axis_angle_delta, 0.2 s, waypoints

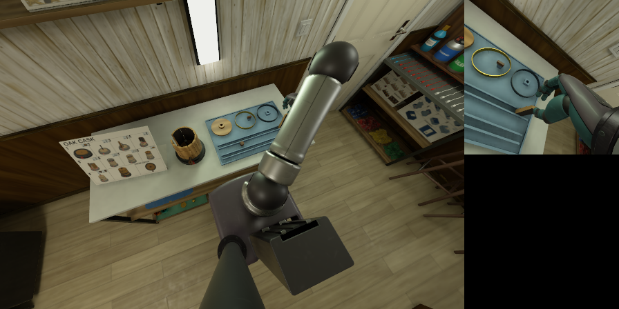R 485 -400 207, 0 0 -100, 100 -4 0, 23, tips 15 27 125, 24 66 126, 7 66 125, -10 40 66, -21 40 59. Base. Camera 0 130 919, 41 -15 -90, -35 -94 0

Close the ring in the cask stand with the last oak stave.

position: -0.2 -2.0 -1.9; rotation: 0.03 0.02 1.00 2.5; gripper: 2.3; thumb: 0.0 0.0 0.0; index: 0.0 0.0 0.0; ring: 0.0 0.0 0.0; little: 0.0 0.0 0.0
base: 0.0 0.0 0.0
